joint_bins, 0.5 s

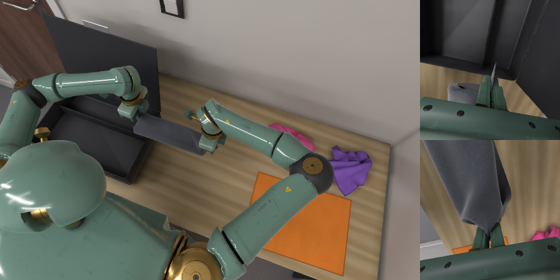R joints 109 35 -110 113 -113 89 -40, 432 -139 974, 1 0 -100, 100 0 1, 5. L joints 79 35 -72 110 122 -126 26, 444 134 974, 1 -1 -100, 100 -1 1, 3. Torso joints 330. Base. Camera 76 -251 1838, 39 13 -91, 36 -93 2

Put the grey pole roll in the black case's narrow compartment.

128 128 128 128 128 128 128 0 128 128 128 128 128 128 128 0 128 128 137 128
